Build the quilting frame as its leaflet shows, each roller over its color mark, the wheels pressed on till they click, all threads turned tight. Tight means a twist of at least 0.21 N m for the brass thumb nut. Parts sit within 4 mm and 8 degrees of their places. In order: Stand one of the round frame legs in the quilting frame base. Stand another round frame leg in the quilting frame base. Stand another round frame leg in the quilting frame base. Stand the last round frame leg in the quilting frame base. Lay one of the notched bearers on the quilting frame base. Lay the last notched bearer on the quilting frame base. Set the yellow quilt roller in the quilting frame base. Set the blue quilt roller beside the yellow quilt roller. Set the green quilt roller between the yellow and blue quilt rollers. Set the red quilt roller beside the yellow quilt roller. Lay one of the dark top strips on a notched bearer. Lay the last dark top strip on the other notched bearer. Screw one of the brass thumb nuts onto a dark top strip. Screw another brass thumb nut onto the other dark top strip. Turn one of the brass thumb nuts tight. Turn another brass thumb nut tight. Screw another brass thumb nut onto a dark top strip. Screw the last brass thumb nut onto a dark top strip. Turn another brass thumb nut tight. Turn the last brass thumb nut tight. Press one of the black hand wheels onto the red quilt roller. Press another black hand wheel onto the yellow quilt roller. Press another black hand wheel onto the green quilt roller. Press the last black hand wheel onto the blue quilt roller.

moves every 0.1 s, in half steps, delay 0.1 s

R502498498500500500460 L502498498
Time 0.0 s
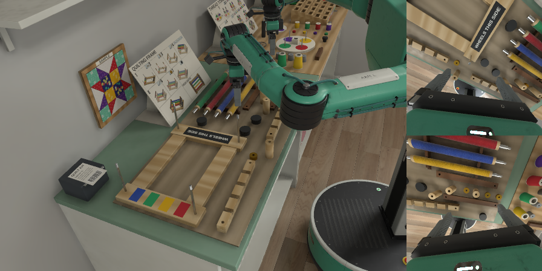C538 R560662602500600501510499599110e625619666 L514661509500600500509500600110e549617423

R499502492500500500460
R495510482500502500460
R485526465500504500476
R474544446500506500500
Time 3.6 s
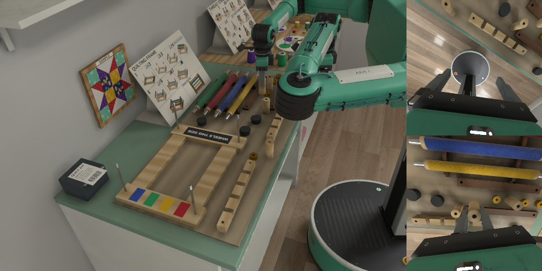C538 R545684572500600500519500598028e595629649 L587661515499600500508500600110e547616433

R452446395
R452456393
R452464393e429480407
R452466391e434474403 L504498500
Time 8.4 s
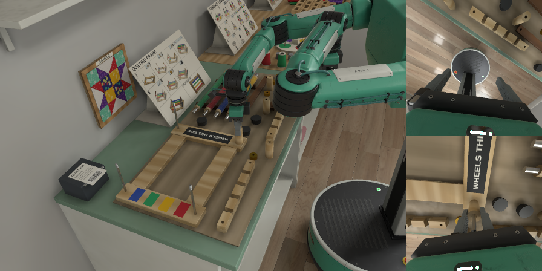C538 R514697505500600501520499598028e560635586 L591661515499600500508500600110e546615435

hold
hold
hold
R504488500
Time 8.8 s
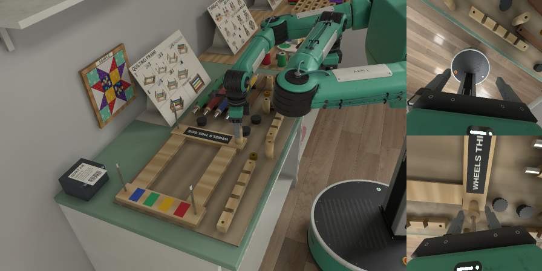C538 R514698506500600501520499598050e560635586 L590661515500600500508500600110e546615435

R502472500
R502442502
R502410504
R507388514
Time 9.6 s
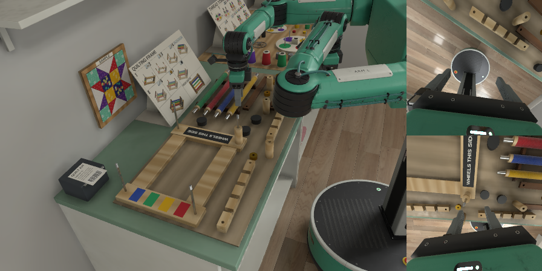C538 R517665515500600501520499598050e560619594 L590661515500600500508500600110e546615435

R541478621
R544498623 L497502508500502500460
R544510625 L483508519500502500460
R544516625 L461520539500504500460
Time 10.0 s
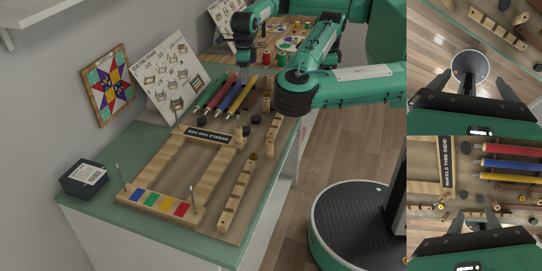C538 R525661541499600500520500598050e569617618 L589661516500600500509500600097e546616435

R544516623 L437532563500504500463
R544514625 L420540580500504500500
R544514623502502500500 L413544589500506500500
R546514625 L409546591502506502500
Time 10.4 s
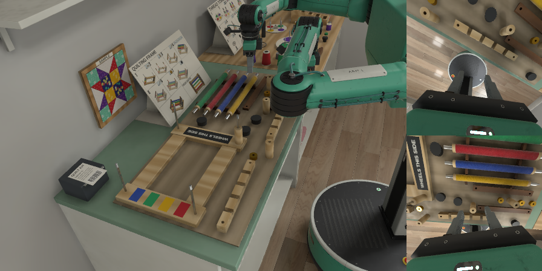C538 R534665568499600500520500598050e585620641 L574669531500600500512500599050e546620442

R543512621 L411548589502506502500
R543510621 L412554585502506502500
R543512621 L418560581502506502500e509526567
R543512615 L438558561e510524555
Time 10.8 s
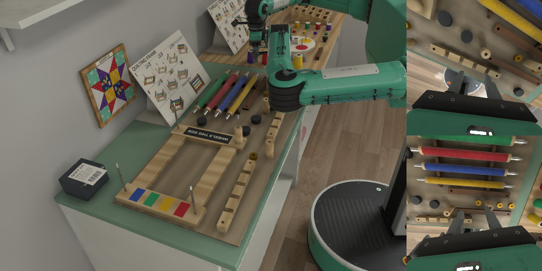C538 R543668596500600501521499598050e607622658 L554681550501600499517500599050e546626456

R540510609 L466548533502504502500e507520536
R535508590 L487532511e503514518
R523504560 L496510500e502512504
R512500531 L500500498e502506502
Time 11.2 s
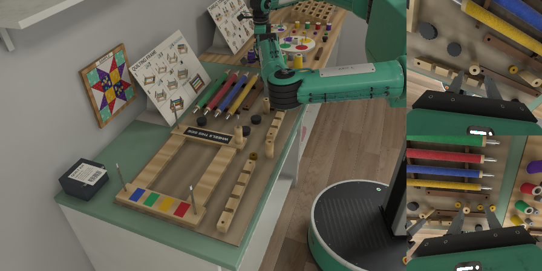C538 R550670618500600500521500598050e627622667 L547690557500600500519500598050e548630464

R505500510
hold
hold
hold
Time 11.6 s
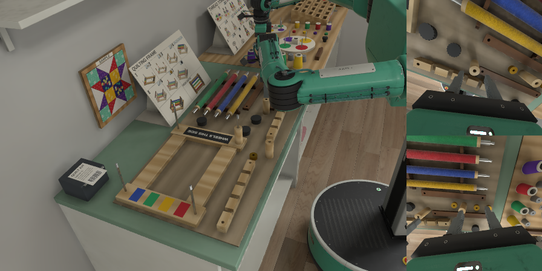C538 R551671621500600501521499598050e631621668 L547690557500600500519500598050e548631463

hold
hold
R502496494 L502496496
hold
L502498496
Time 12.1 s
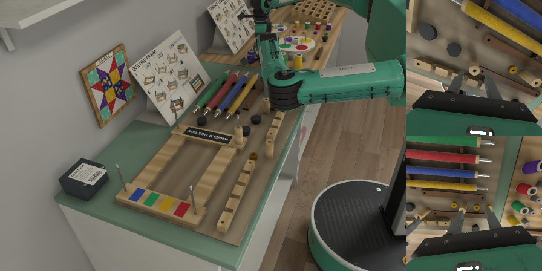C538 R551671621500600501521499598050e631621668 L547690557500600500519500598050e548631463

hold
hold
L500512500
L500528500
L500540500
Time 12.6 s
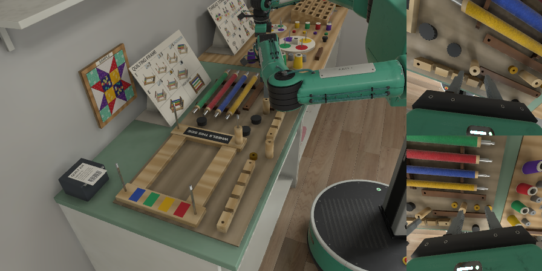C538 R551670620500600501521499598050e631621668 L547691557500600500519500598050e548631463

L500546498
L502540498
L502528498500500500460
L502514498498500500460
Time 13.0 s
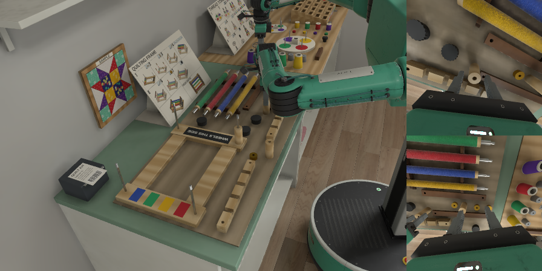C538 R551671620500600501521499598050e631621668 L547701557500600500519500598050e549637464

L502502498500500502461
L502498498
L502496498500500500500
L502484498
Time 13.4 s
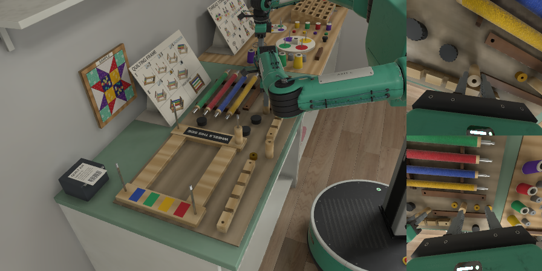C538 R551670620500600501521499598050e631621668 L547703557499600500519500598029e549638464

L502464500e496480500
L502432498e492458503
L502404498
L502386498
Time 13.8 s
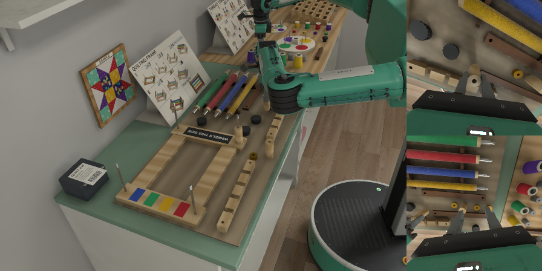C538 R551671621500600501521499598050e631622668 L547695557500600500519501598029e548633464

L504380498
L504384498
Re496504498 L502398498e500444506
L502424498
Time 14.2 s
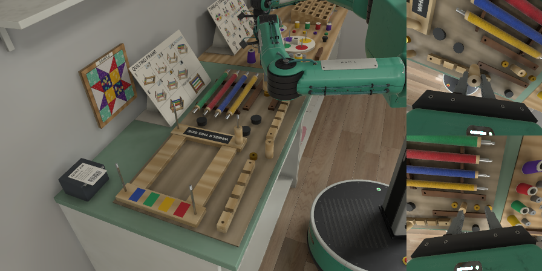C538 R551670620500600501521499598050e631622668 L547670557500600500519500598029e547621464

L502452498
L502478498
L502492498
hold
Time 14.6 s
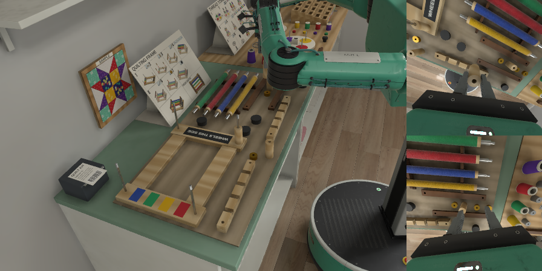C538 R551671620500600501521499598050e631622668 L547658557500600500519500598029e547614465

hold
hold
hold
L502500498
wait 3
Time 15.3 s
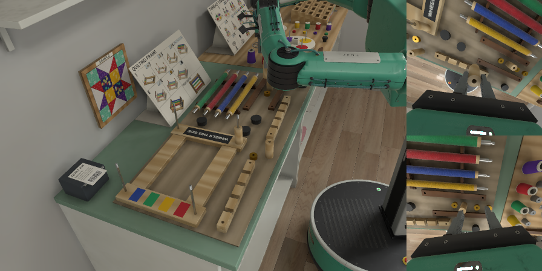C538 R551670620500600501521499598050e631622668 L547659557500600500519500598029e547614465

B501502499
B503508497
B506517493
L499498492 B510526490
B513534486
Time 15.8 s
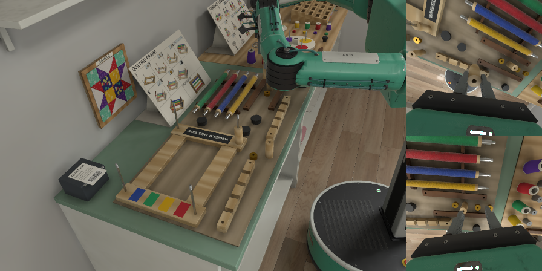C538 R551671619500600500522500598050e630622665 L546659556500600499520501598029e545614462

B516541483
B519548481
B521553479
B523557476
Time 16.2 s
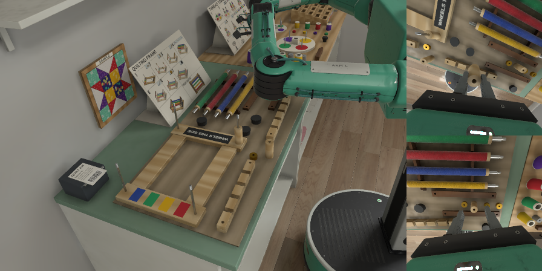C538 R548670607500600501527499596050e629622650 L540659544500600500525500597029e534614452

B524560475
B525562475
B525564474
B525563475
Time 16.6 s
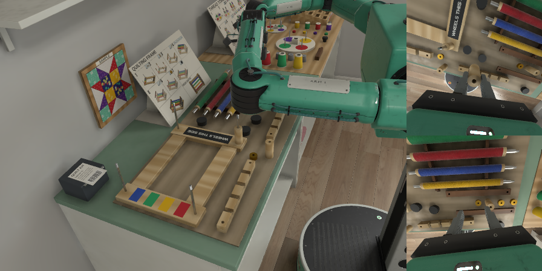C538 R542671591500600501534499594050e627622628 L529659529500600500532501595029e517614437

B525563475
B524559475
B522555477
B520550480
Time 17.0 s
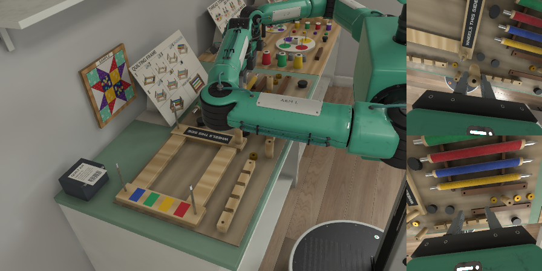C538 R535670575500600501541499591050e623622605 L517659514500600500539500592029e498614424

B517544483
B514538485
B511529488
B508521491
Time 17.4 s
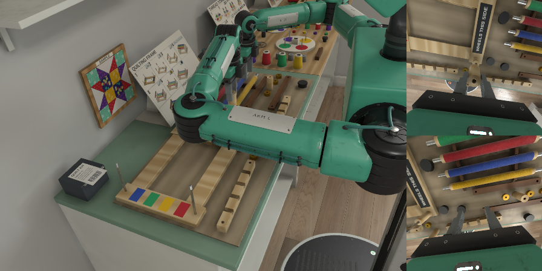C538 R529670564500600501546499589050e618622589 L508659503500600500544500590029e484614415

B505512495
hold
hold
hold
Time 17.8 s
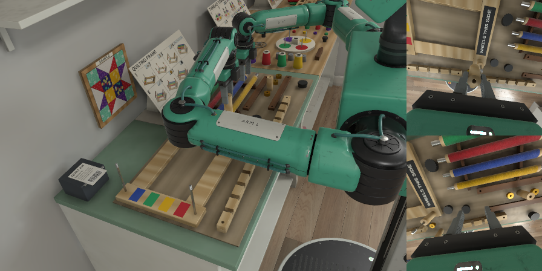C538 R527670560500600501548499588050e617622584 L505659500500600500546500589029e480614412

hold
hold
hold
hold
